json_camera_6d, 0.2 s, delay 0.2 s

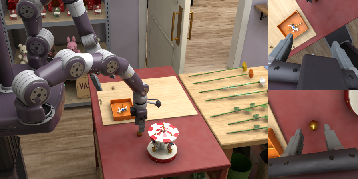R 28 181 1635, 0 84 55, 25 53 -81, 50. L -133 -35 1551, 28 81 52, -53 58 -62, 94. Base. Camera 1093, 1 -84 -54
{"right": {"position": [0.028, 0.181, 1.635], "rotation": [0.969, -0.134, 0.209, 0.248, 0.529, -0.812], "gripper": 0.050}, "left": {"position": [-0.133, -0.035, 1.551], "rotation": [0.802, 0.100, -0.589, -0.528, 0.581, -0.620], "gripper": 0.094}, "base": [0.000, 0.000, 0.000]}

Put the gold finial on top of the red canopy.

{"right": {"position": [0.026, 0.209, 1.650], "rotation": [0.969, -0.134, 0.209, 0.248, 0.529, -0.812], "gripper": 0.050}, "left": {"position": [-0.133, -0.035, 1.551], "rotation": [0.802, 0.100, -0.589, -0.528, 0.581, -0.620], "gripper": 0.094}, "base": [0.000, 0.000, 0.000]}
